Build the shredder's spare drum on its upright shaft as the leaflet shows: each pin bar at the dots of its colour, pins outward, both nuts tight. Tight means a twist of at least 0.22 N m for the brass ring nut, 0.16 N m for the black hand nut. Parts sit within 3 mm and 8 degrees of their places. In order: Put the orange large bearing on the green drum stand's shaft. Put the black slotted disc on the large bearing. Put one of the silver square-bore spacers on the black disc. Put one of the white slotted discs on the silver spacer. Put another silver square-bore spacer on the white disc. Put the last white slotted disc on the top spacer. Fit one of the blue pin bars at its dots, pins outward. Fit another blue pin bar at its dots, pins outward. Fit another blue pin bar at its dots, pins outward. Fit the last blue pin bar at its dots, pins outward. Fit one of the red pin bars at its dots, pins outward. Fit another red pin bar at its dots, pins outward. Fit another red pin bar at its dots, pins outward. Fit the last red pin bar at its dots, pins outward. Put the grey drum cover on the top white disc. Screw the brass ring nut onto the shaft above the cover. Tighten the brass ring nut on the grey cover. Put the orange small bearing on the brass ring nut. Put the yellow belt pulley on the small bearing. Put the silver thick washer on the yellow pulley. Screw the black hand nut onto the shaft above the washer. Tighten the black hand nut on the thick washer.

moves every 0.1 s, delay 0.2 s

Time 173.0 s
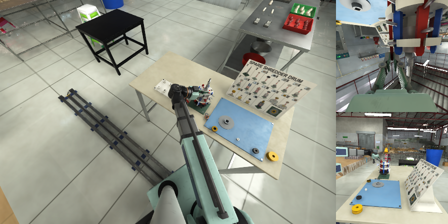C561 R562641365594530517483499598007e514623331

R500502500500500500510
R500501500500500500509
hold
hold
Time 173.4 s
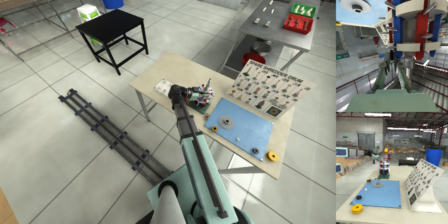C561 R562643365594530517483499598009e514624331

hold
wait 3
R496494499
R491487500500501501506
R481479506499505505500
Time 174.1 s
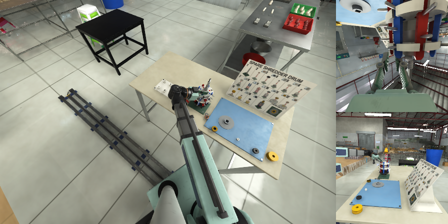C561 R562643365594530517483498598017e514624331

R473476515499510511500
R465478531499518520500
R460483544501526529500
R459493550503531534500
